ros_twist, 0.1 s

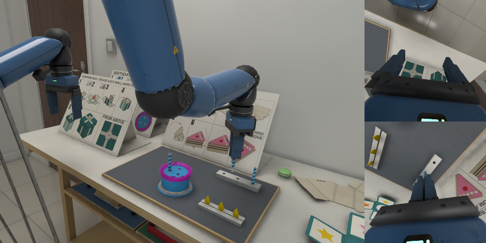R 517 -332 112, 1 0 -100, 84 54 1, 8. L 393 211 187, 0 0 -100, 0 100 0, 94. Base. Camera -149 -434 413, 88 37 -30, 40 -92 4

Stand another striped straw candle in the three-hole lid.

right_twist: {linear: {x: -0.102, y: 0.172, z: 0.054}, angular: {x: 0.00, y: 0.00, z: 0.00}}
right_gripper: {position: 0.006}
left_twist: {linear: {x: 0.000, y: 0.000, z: 0.000}, angular: {x: 0.00, y: 0.00, z: 0.00}}
left_gripper: {position: 0.094}
cmd_vel: {linear: {x: 0.000, y: 0.000}, angular: {z: 0.00}}
